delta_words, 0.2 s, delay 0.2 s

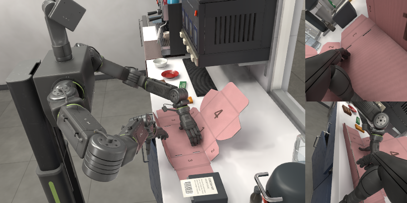R -56 747 908, -2 100 5, 48 -4 88, 81, tips 13 -11 103, 18 90 104, 4 90 105, -10 91 102, -23 88 86. L 88 843 1056, 2 100 -2, -34 2 94, 81, tips 13 31 89, 17 -110 89, 5 -110 91, -11 -111 88, -26 -105 70. Base. Camera 1725, -4 51 86, 100 8 0

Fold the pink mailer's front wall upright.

R right 2 away 11 tipaway 2 cw 3 tipleft 1 close 7t499511501i500491501m500493500r500492500l500494503 L left 2 down 9 away 1 tipaway 1 tipleft 1t501497503m501513506r500500500l500500500 B500500500
